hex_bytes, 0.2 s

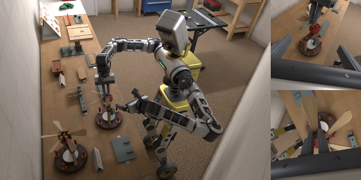R -127 832 882, 10 96 -24, -99 7 -15, 11. L -5 764 763, -56 47 68, 77 0 63, 110. Base. Camera 1101, 3 67 74, 100 -5 0

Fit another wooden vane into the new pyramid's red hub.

7F380284480A7BD7CAFFF800800800800800800000800800800
